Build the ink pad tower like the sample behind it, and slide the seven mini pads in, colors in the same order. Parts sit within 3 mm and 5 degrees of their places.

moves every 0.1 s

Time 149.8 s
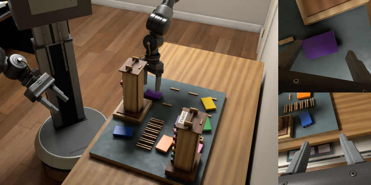C540 R429688455573561470462500407056e318625461 L514717518498596473447522582085e544615579

L496501501506528484500
L496503502507528484500e488500475
L496504501507528484500e488502474
L496505501508527484500e483501471
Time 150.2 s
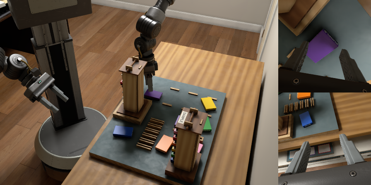C540 R429688455573561470462500407056e318625461 L513718518511597480491521597060e539614569

L497505501509527484500e481497466
L496504500509525486500
L495503499509521489500
L495502499508515491500
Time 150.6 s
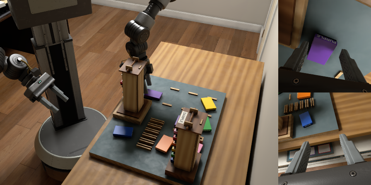C540 R429688455574561470462500407056e318625461 L511720518525596486529506595060e531613556

L496501499505510494500
L498501499503505497500
L499500500501502499500
hold
